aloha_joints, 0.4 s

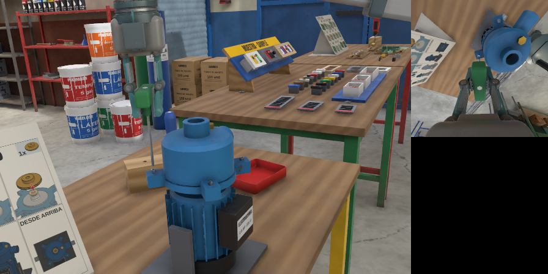R joints -15 102 209 209 1 -103 -106, 876 220 311, -3 1 -100, -86 -51 2, 20. Torso joints 613. Base. Camera 490 680 451, 50 -81 -31, -86 -51 -5
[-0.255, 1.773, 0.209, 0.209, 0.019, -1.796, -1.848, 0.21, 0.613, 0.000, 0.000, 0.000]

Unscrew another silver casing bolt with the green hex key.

[-0.254, 1.775, 0.204, 0.204, 0.029, -1.769, -0.752, 0.11, 0.613, 0.000, 0.000, 0.000]
